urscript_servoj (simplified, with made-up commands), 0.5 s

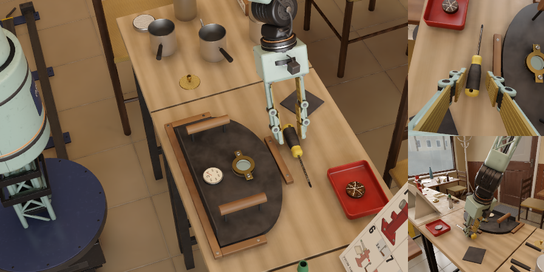R joints 23 50 99 -50 31 114, 768 -452 41, -2 -42 -91, -100 6 0, 48. Torso joints 162. Camera 283 -1513 1411, 15 63 -76, 95 -30 -6
servoj([0.3940, 0.8792, 1.7301, -0.8675, 0.5464, 1.9904])
rq_move(186)
set_torso([0.162])

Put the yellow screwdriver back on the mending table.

servoj([0.3711, 0.7703, 1.7304, -0.7500, 0.6368, 1.8638])
rq_move(111)
